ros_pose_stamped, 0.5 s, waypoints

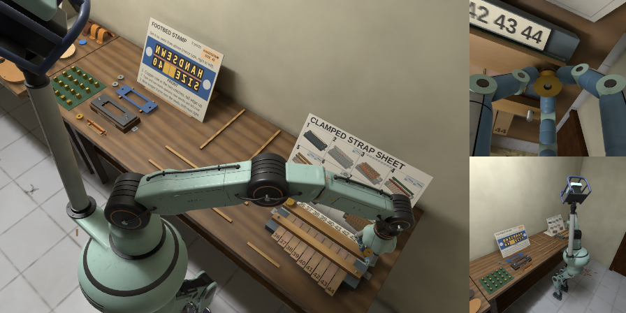R 370 -565 890, 0 -1 -100, -14 -99 1, 23, tips 0 -20 146, 17 10 145, -17 10 146. Base. Camera -241 -530 1954, 48 39 -79, 63 -77 0
pose: {position: {x: 0.3705, y: -0.5654, z: 0.8902}, orientation: {x: 0.997, y: -0.071, z: 0.000, w: 0.003}}
gripper: {position: 0.0234}
thumb: {thumb_x: 0.0000, thumb_y: -0.0196, thumb_z: 0.1459}
index: {index_x: 0.0172, index_y: 0.0095, index_z: 0.1455}
middle: {middle_x: -0.0170, middle_y: 0.0104, middle_z: 0.1458}
base: {forward: 0.0000, left: 0.0000, turn_left: 0.000}

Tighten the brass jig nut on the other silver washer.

pose: {position: {x: 0.3701, y: -0.5651, z: 0.8907}, orientation: {x: 0.792, y: -0.610, z: 0.004, w: 0.004}}
gripper: {position: 0.0088}
thumb: {thumb_x: 0.0000, thumb_y: -0.0067, thumb_z: 0.1400}
index: {index_x: 0.0010, index_y: 0.0011, index_z: 0.1371}
middle: {middle_x: -0.0010, middle_y: -0.0016, middle_z: 0.1358}
